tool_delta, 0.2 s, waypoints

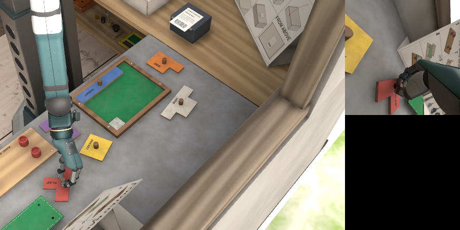R -238 1281 700, -35 88 -30, 66 1 -75, 9, tips 15 35 124, 24 59 125, 7 60 125. Base. Camera 1311, 6 80 60, 100 -7 0

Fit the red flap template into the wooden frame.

R495498482500500500491t501508498i499496498m500497499 B500500500
